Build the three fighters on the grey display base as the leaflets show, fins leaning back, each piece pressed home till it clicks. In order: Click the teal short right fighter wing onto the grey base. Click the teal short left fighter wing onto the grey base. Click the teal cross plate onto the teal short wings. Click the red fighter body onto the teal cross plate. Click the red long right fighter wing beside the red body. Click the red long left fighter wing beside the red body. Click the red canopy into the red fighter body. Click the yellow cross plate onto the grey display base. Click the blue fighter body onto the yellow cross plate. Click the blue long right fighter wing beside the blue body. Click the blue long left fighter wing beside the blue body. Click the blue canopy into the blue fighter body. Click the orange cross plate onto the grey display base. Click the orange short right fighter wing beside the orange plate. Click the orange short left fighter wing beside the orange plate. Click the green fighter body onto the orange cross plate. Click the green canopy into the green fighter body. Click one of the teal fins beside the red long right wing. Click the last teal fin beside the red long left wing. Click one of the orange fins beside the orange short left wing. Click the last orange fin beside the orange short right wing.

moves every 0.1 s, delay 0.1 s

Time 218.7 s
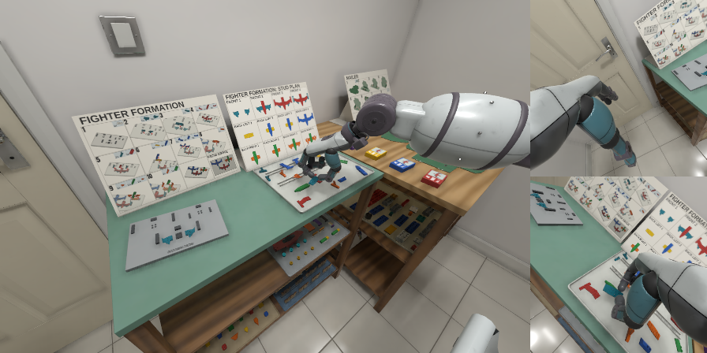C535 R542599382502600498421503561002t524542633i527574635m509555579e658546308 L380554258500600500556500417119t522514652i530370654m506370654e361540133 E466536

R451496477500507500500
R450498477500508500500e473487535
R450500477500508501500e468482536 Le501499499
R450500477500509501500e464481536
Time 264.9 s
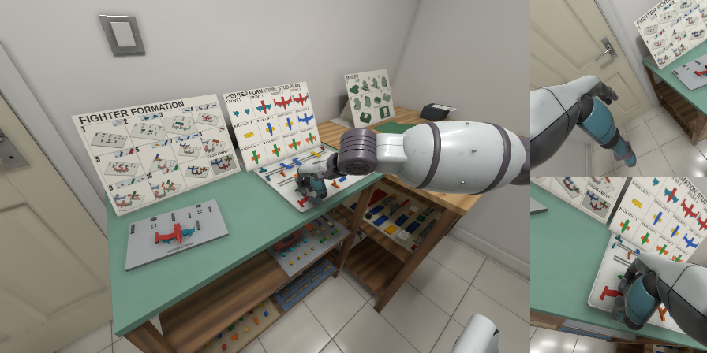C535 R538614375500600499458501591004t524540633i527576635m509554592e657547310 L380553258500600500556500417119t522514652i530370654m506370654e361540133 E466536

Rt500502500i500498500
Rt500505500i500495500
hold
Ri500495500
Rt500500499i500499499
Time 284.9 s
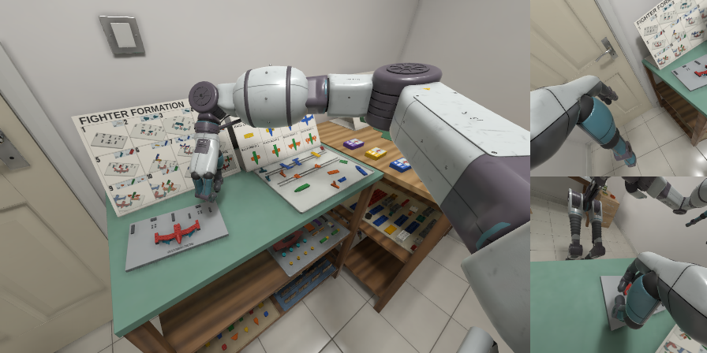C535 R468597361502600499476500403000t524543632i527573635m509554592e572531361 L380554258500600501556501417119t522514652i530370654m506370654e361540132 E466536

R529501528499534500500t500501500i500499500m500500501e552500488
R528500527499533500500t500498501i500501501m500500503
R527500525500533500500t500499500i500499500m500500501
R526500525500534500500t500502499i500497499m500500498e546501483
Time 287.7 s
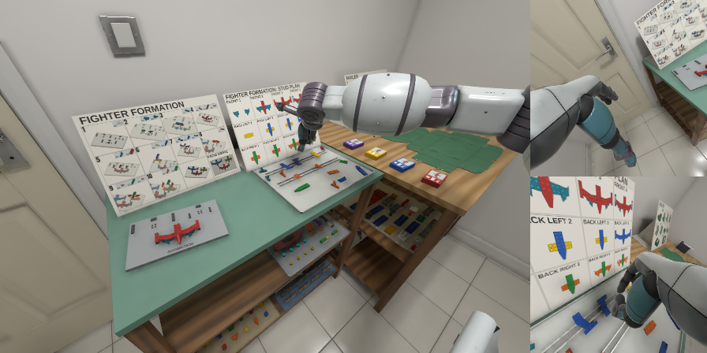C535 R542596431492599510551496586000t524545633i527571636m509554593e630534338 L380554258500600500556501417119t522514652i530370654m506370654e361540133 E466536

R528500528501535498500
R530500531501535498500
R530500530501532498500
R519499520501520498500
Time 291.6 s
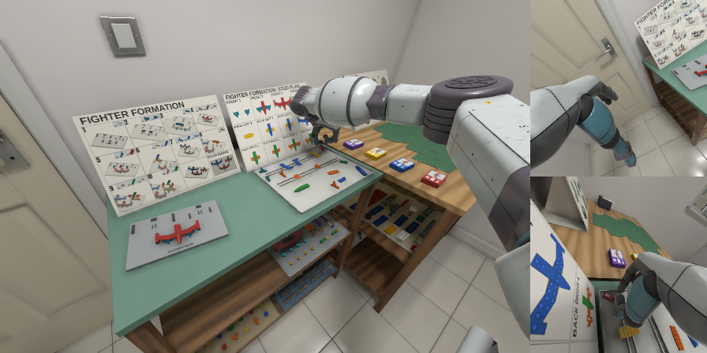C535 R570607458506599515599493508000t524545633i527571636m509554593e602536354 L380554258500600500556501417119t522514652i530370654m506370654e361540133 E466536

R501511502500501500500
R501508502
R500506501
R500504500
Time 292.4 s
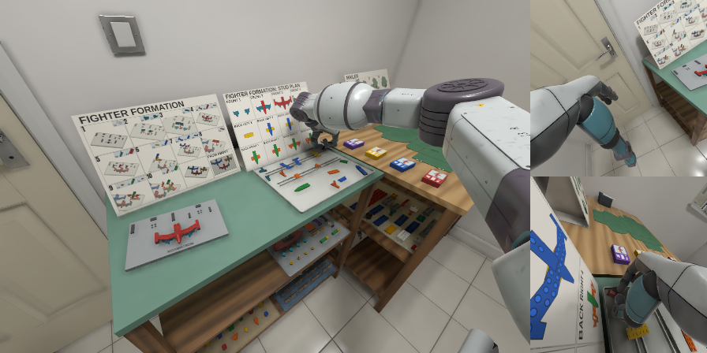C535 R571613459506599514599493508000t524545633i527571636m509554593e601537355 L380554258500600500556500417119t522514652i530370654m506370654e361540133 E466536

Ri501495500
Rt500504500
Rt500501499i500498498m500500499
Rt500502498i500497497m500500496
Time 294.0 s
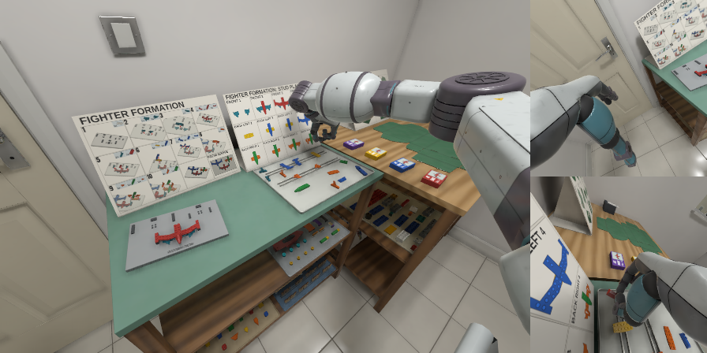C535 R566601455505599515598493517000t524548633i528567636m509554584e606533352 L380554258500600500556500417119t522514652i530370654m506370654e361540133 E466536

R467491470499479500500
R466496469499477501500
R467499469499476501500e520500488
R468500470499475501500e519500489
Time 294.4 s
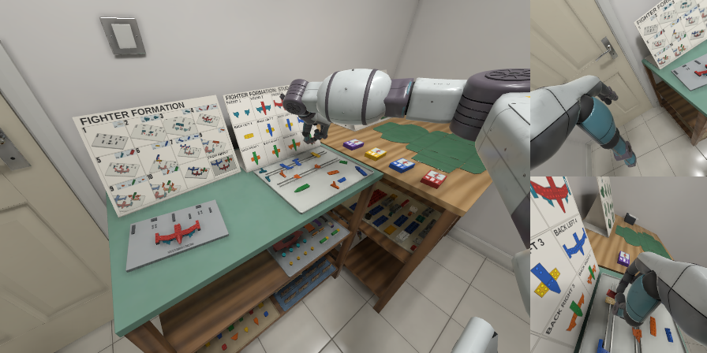C535 R552597443501599516589492544000t524548633i528567636m509554584e614532348 L380555258500600500556500417119t522514652i530370654m506370654e361540133 E466536

R468500471499475501500e518500489
R469500472499475501500e516500490
R470501473499474501500
R472501474499474501500
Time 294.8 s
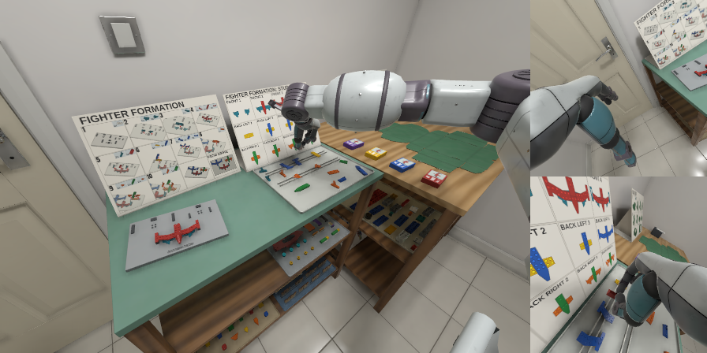C535 R539596431495599514568493573000t524548633i528567636m509554584e621531344 L380554258500600500556500417119t522514652i530370654m506370654e361540133 E466536

R473501475499474501500
R473500476499475501500
R473501476499475501500
R474501477500474501500e511502491
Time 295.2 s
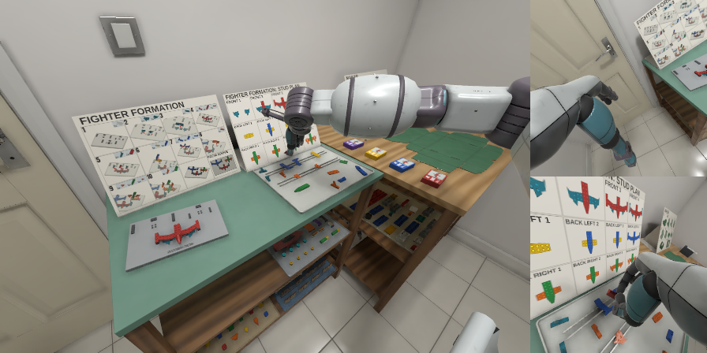C535 R527597420491599511537493593000t524548633i528567636m509554584e627533340 L380554258500600500556500417119t522514652i530370654m506370654e361540133 E466536

R474501477500474501500e511500492
R474500477499474501500
R474500478499475501500
R475500478499475501500
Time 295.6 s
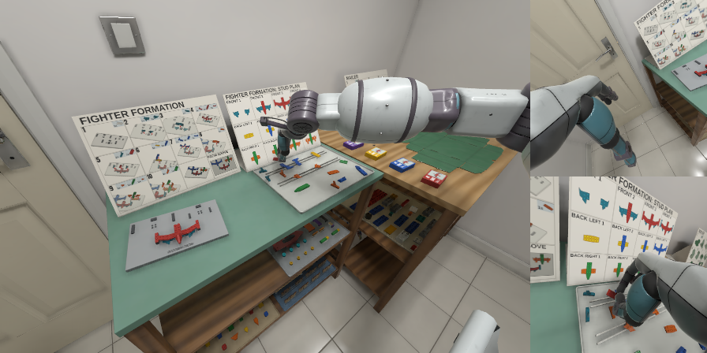C535 R516597410488599507501493600000t524548633i528567636m509554584e630534338 L380554258500600500556501417119t522514652i530370654m506370654e361540133 E466536

R475501478499474501500
R474501478499474501500
R474501478499474501500e498497501 Le500501500
R474500478499474501500
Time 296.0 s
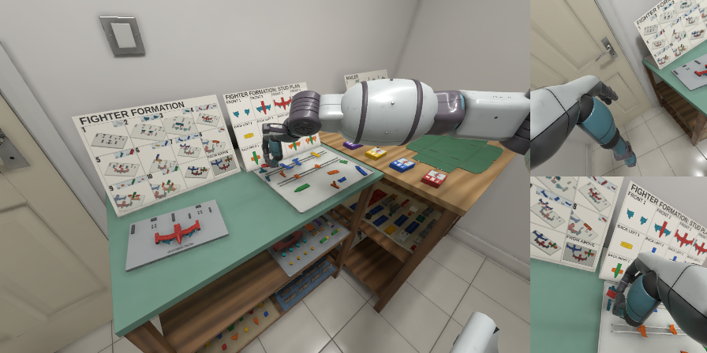C535 R505597400487599501466494594000t524548633i528567636m509554584e631535337 L380554258500600500556500417119t522514652i530370654m506370654e361540133 E466536

R474500479499475501500
R473500479499475501500
R473501478499475501500
R473501477499474501500e486495509
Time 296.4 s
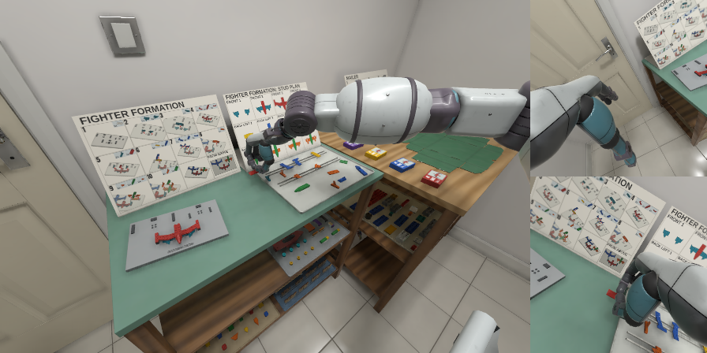C535 R494597390487599496434494575000t524548633i528567636m509554584e628533339 L380554258500600500556500417119t522514652i530370654m506370654e361540133 E466536

R472501477499474500500e481493512
R471499477499475500500e480494513
R471501476499475500500e477497514
R470501475499474501500e475499515
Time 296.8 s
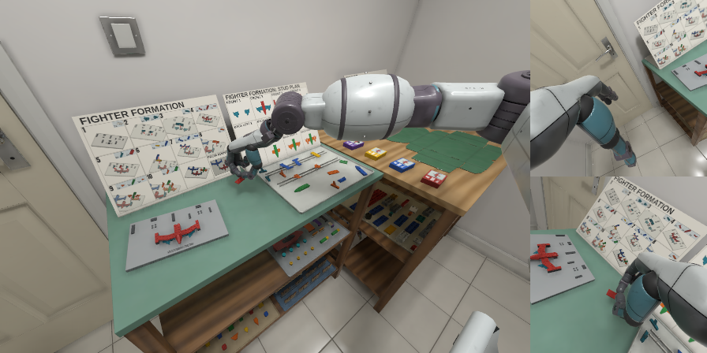C535 R483597380490599492412495547000t524548633i528567636m509554584e621531344 L380554258500600500556500417119t522514652i530370654m506370654e361540133 E466536

R469500475499474501500e470498516
R468500474499475500500
R467501472499475500500
R465500470499475500500
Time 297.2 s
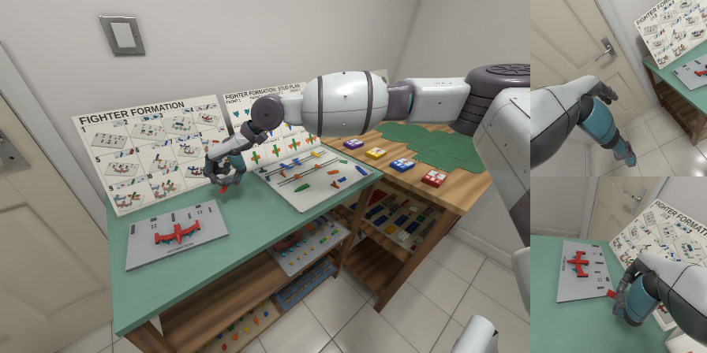C535 R470597369494599489401495512000t524548633i528567636m509554584e609530350 L380554258500600500556500417119t522514652i530370654m506370654e361540133 E466536

R464500470499475500500e457503517
R463501469499476500500e454501516
R464501469499479500500
R467503471499482500500
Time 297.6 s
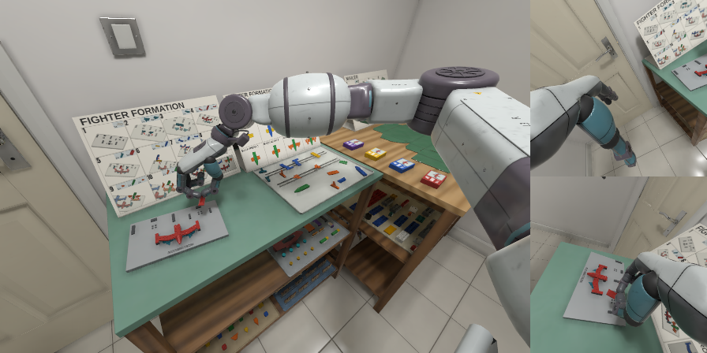C535 R456597357498599487403495476000t524548633i528567636m509554584e592532357 L380554258500600500556501417119t522514652i530370654m506370654e361540133 E466536

R471503475500485500500
R478509480500488500500e470504506
R484514486500492500500
R491513492499495500500
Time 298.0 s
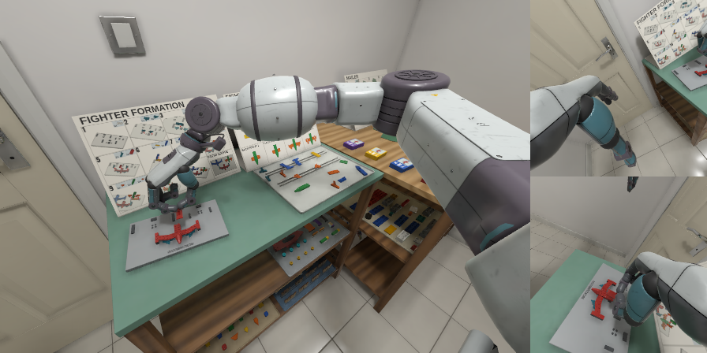C535 R444599346502599487411496455000t524548633i528567636m509554584e576534361 L380554258500600500556500417119t522514652i530370654m506370654e361540133 E466536

R496508496
R499501499500500501500
hold
hold
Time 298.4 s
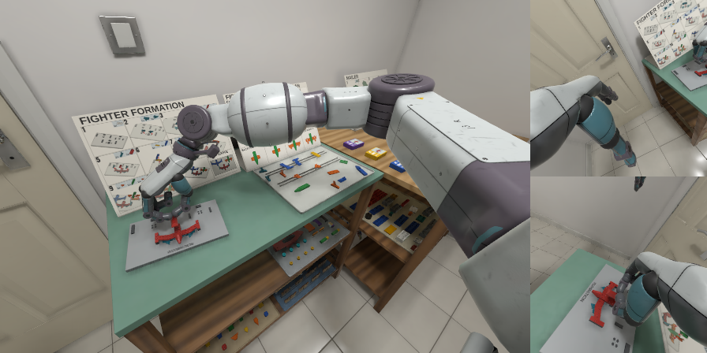C535 R441602343502599486413495451000t524548633i528567636m509554584e572536362 L380554258500600500556500417119t522514652i530370654m506370654e361540133 E466536

R500505500
R500510500
R500509500
hold
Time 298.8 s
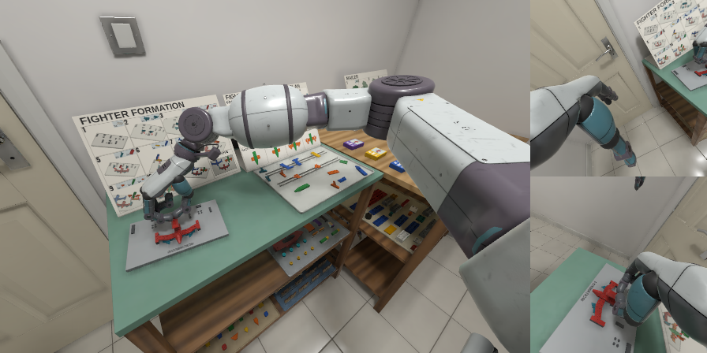C535 R442604343502599486413495451000t524548633i528567636m509554584e572537362 L380554258500600500556500417119t522514652i530370654m506370654e361540133 E466536

hold
R500499500
hold
hold
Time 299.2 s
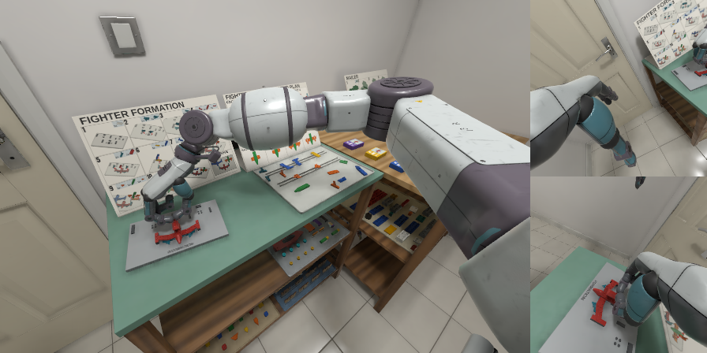C535 R441605344502599486413495451000t524548633i528567636m509554584e572537362 L380554258500600500556501417119t522514652i530370654m506370654e361540133 E466536

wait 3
R501504500501501501500
R501508500503503501500
R501508500
R500505500
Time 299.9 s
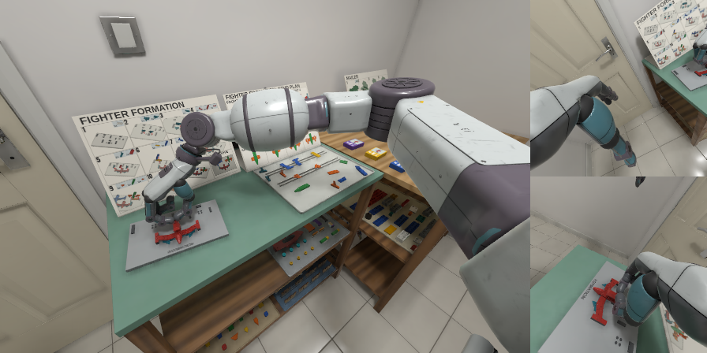C535 R442606344501599488412495453000t524548633i528567636m509554584e573537362 L380554258500600500556500417119t522514652i530370654m506370654e361540133 E466536

R500504500
R500504500
R501504501
hold
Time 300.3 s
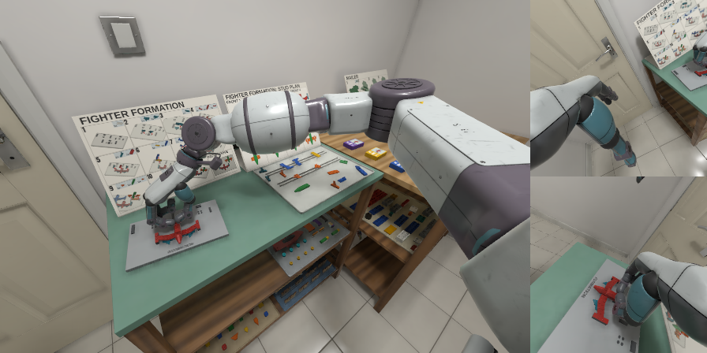C535 R442608344501599489412495453000t524548633i528567636m509554584e573538362 L380554258500600500556500417119t522514652i530370654m506370654e361540133 E466536

R501503500
R500503499e500498500
Re499498500
R499503499
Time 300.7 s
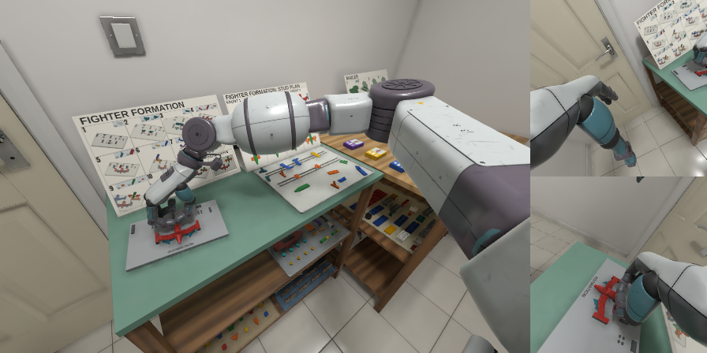C535 R442608344500599489412495454000t525549633i528566635m509554584e574538362 L380554258500600500556501417119t522514652i530370654m506370654e361540133 E466536

R499503500
R500503501
hold
R500503500
hold
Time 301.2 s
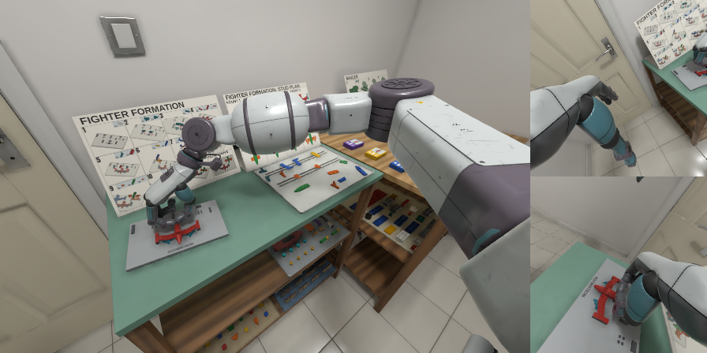C535 R442609344500599489412495453000t525549633i528566635m509554584e573538362 L380554258500600500556501417119t522514652i530370654m506370654e361540133 E466536

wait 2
R500501500t500503499i500497499m500500499
R500500500t500502499
Rt500501500i500499500m500501500
R500500500t500499500i500501500m500500501
hold
Rt500498500i500502500
Rt500498500i500504500m500500503
Rm500500505
Ri499503500m500500505
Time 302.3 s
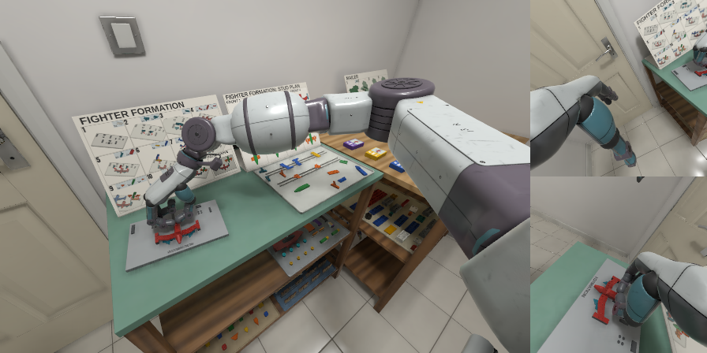C535 R442608344501599489412495453000t524547633i528568635m509554585e573538362 L380554258500600500556500417119t522514652i530370654m506370654e361540133 E466536

hold
R500498500
R501497499501501501500m500500501
R505497494504503504500m500500502
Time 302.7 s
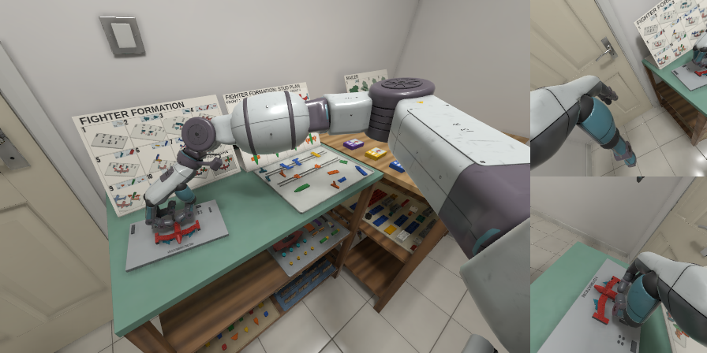C535 R442608344501599489412495453000t524547633i527571635m509554590e573538362 L380554258500600500556500417119t522514652i530370654m506370654e361540133 E466536

R509499488508504506500e521489496
R508499490506503505500m500500502e515491497
R504499495 Le499499500
hold
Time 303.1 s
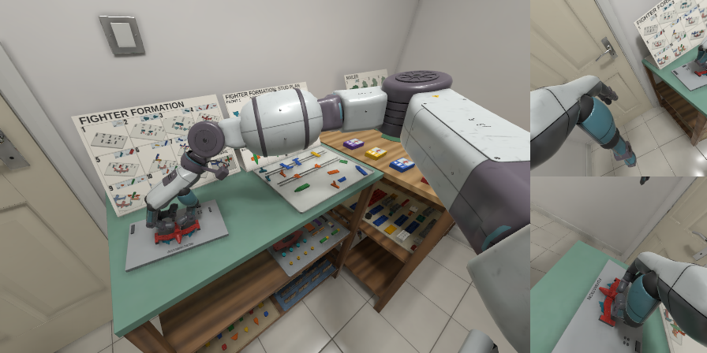C535 R444606341494600497410493457000t524546633i527571635m509554592e579534361 L380553258500600501556501417119t522514652i530370654m506370654e361540133 E466536

R498499501500500500500t500501500i500499500m500500501
Rt500504500i501495500
hold
Rt500504500i501495500
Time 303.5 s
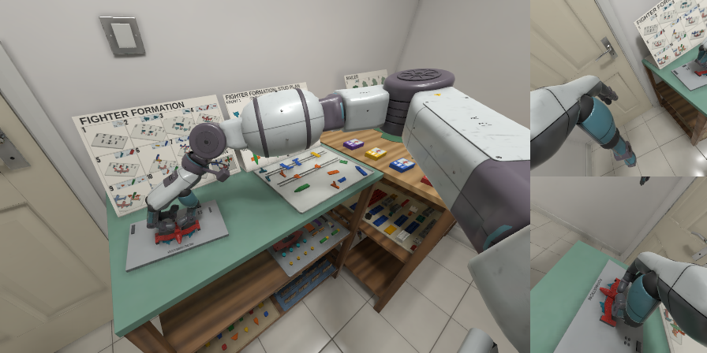C535 R444608340494600497410493457000t524547633i527570635m509554593e580533361 L380554258500600500556500417119t522514652i530370654m506370654e361540133 E466536

R500500500t500500499i500499500
R500502500t500501499i500498499m500500498
R500504500t500502499m500500496
R500506500
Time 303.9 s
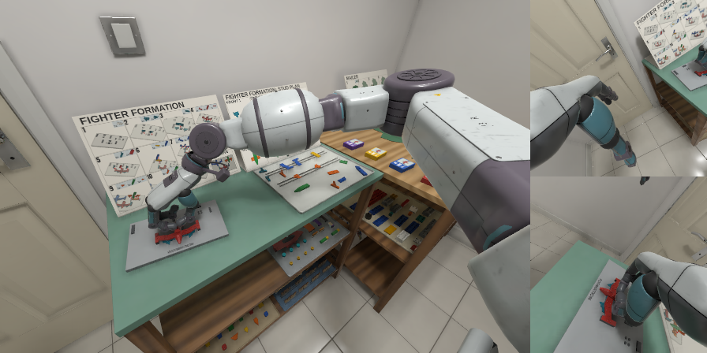C535 R444608341494600497410493457000t524549633i528566635m509554592e580534361 L380554258500600500556501417119t522514652i530370654m506370654e361540133 E466536

R500508500m500500496
R501510500m500500496
R501513500t500503499i500498500m500500497
R501515500t501505499i501496499m500500497
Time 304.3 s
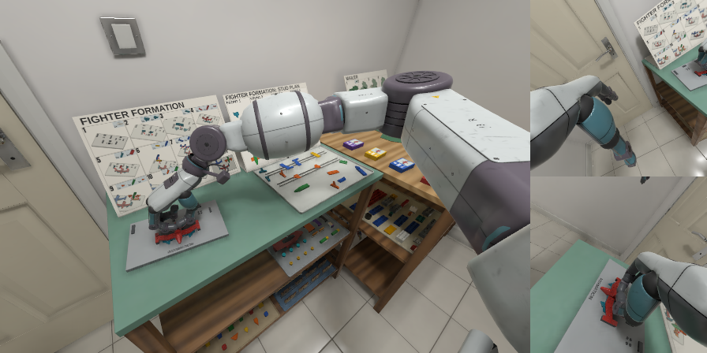C535 R444609341493600497410493457000t524550632i528566634m509554587e579535361 L380554258500600501556501417119t522514652i530370654m506370654e361540133 E466536

R501517501t501505499i501495499m500500496
R501517501
Rm500500496
Rm500501497
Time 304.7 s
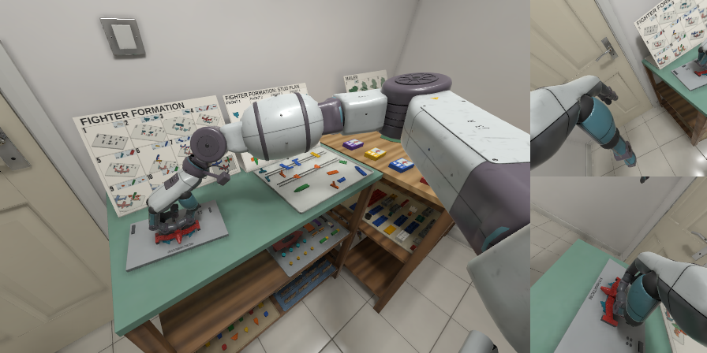C535 R443610341493600497410492457000t524550631i528566633m509554583e579536361 L380554258500600501556501417119t522514652i530370654m506370654e361540133 E466536

hold
R501516500
Rm500501498
R501515500
R501509500
R501502500
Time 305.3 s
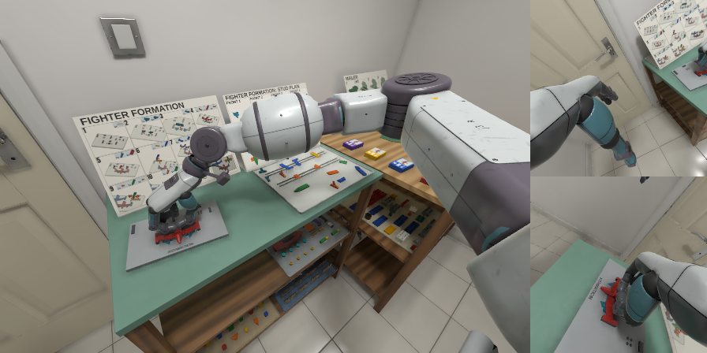C535 R443610341493600497410492457000t524550631i528566633m509556579e579536361 L380554258500600501556501417119t522514652i530370654m506370654e361540133 E466536

R501499500
R501496500
R500494501
R499493503
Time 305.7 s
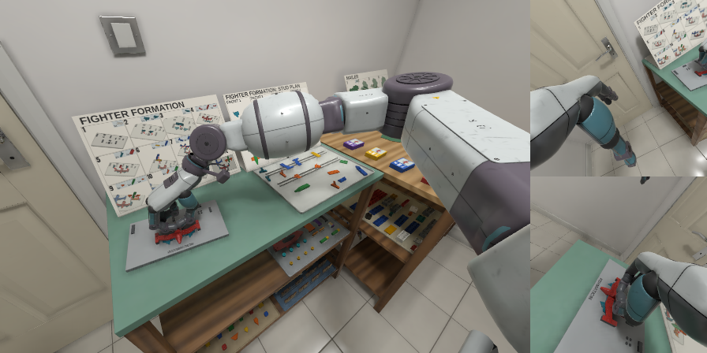C535 R444608340494600497410493457000t524550633i528565635m509556578e580535361 L380554258500600500556500417119t522514652i530370654m506370654e361540133 E466536

R498496506
R497499509
R497500508
R498500506
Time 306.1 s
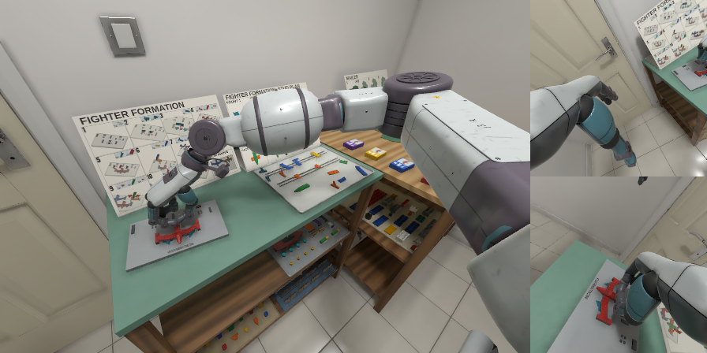C535 R443607343494600497410493457000t524550633i528565635m509556578e579535361 L380554258500600500556501417119t522514652i530370654m506370654e361540133 E466536

Rt501504498i500497498m500500499
Rt500500499i500499500m500500501
Ri500500499m500499503
Ri501500500m500499505
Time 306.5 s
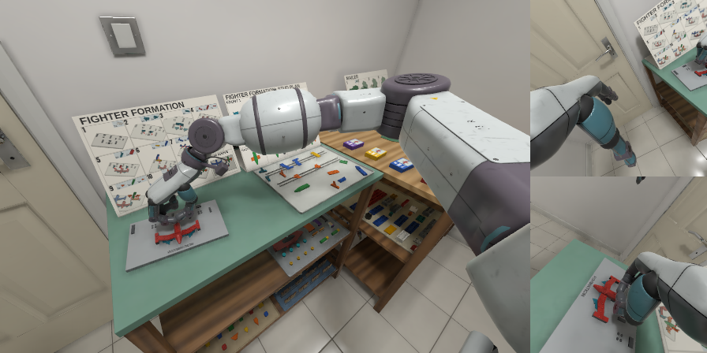C535 R443606344494600497410493457000t524550633i528566635m509556578e579536361 L380554258500600500556501417119t522514652i530370654m506370654e361540133 E466536

Rm500499505
Ri500499500
Rm500500502
hold
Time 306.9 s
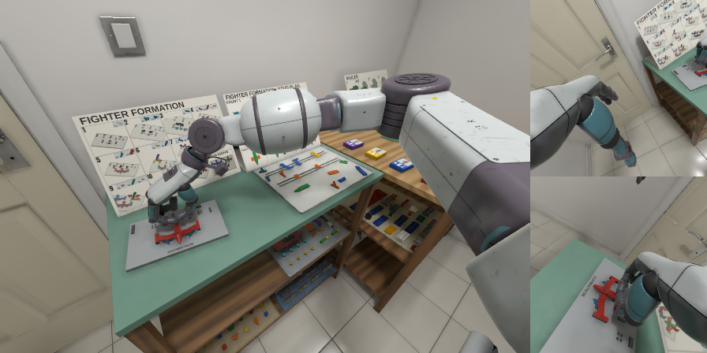C535 R443607344494600497410493457000t524549632i528566635m509555584e579535361 L380554258500600500556500417119t522514652i530370654m506370654e361540133 E466536

Rm500500501
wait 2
R500502500
R500504500t501502500
R500507500i500498499
R500508500e500499500
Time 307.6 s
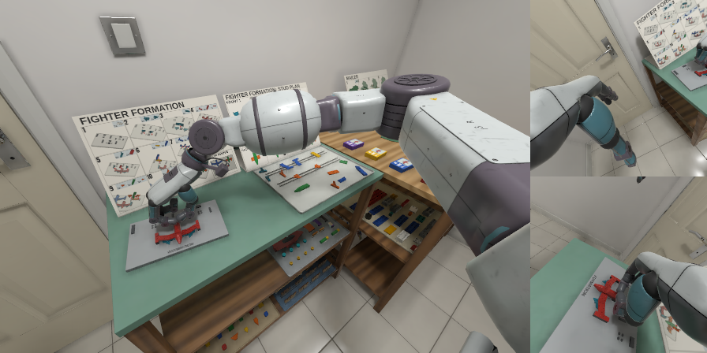C535 R443608344494600497410493457000t524549633i528566635m509555585e579536361 L380554258500600500556501417119t522514652i530370654m506370654e361540133 E466536

R500508500
R500510500i500499501
R501512500i500500501
R502514500t500501500
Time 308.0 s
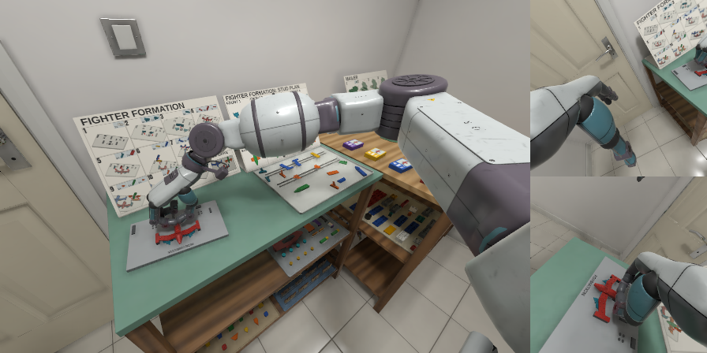C535 R442609345493600497410493457000t524549633i528565633m509555585e578536361 L380555258500600501556501417119t522514652i530370654m506370654e361540133 E466536

hold
R502513500
Ri500501503
Rt500501500
Rt500500499
Rt500500499
R502511500t500501500
R502505500t500501500
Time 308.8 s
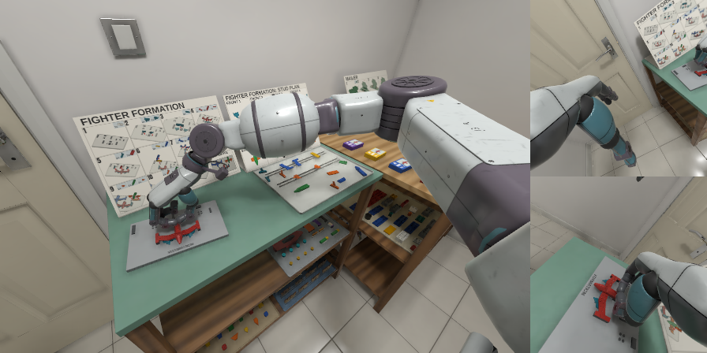C535 R442609345493600496410492457000t524549632i529565632m509555585e578537361 L380555258500600501556501417119t522514652i530370654m506370654e361540133 E466536

R502499500
R502496500t500499501i499503503m500499502
R501494500t500496501i499505502m500499505
R500488500t500495501i499507501m500500507
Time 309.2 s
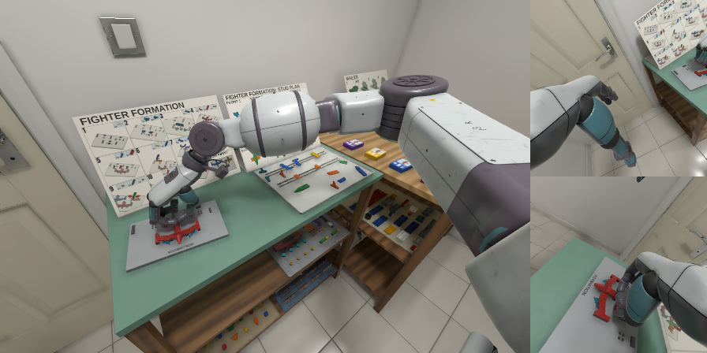C535 R443608344494600497410493457000t524549632i528567635m509555585e579536361 L380555258500600500556500417119t522514652i530370654m506370654e361540132 E466536

R501482501m500500506e502489499
R508479506500504500500i499502500
R517479514500509500500t500498500i499502500
R528483524500514500500t500495500i499504500
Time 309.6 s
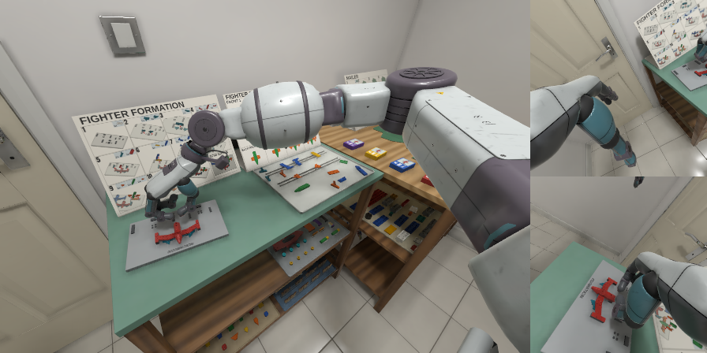C535 R444601345494600497409493459000t524544633i527573636m509554593e581532360 L380554258500600500556500417119t522514652i530370654m506370654e361540133 E466536

R536490531500518499500t500494500i499505500e541491488
R541496535500523499500e546491484
R541499535501526499500t500498500e547492482
R541500535501528499500e542496482
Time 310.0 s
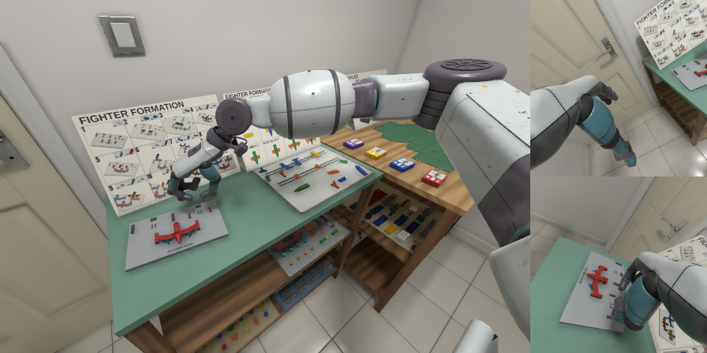C535 R458596357494600499402494483007t524539633i526578636m509554593e597528355 L380554258500600501556501417119t522514652i530370654m506370654e361540133 E466536

R540500534500529499500e538498482
R539500533500529499500e536499482
R537501531501529499500
R535500531501530499500
